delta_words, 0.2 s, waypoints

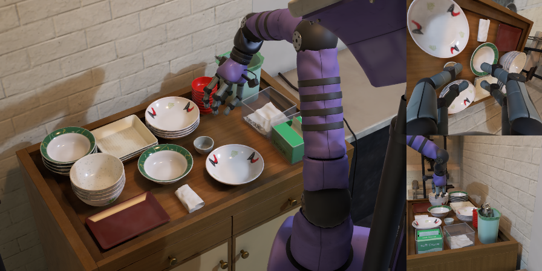R 10 1191 1488, -42 86 -28, -65 -51 -57, 30, tips 18 -27 147, 18 19 147, -18 19 147, -18 -19 147. Camera 2065, -1 66 75, 100 2 0

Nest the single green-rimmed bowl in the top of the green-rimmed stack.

R left 22 down 25 near 4 tipnear 4 cw 6 tipleft 3 close 10t500504499i500493498m500493498r500507498
